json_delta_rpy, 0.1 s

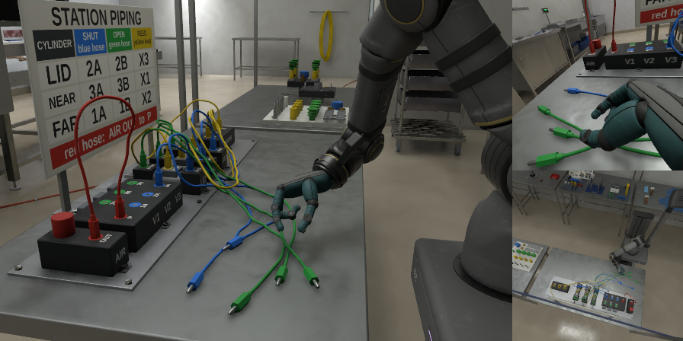R 373 -50 49, 0 81 -58, 100 -3 -5, 11, tips 13 22 104, 13 56 105, 5 36 62. Base. Camera 298 604 357, 19 -93 -31, -98 -20 0

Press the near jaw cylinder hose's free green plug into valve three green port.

{}
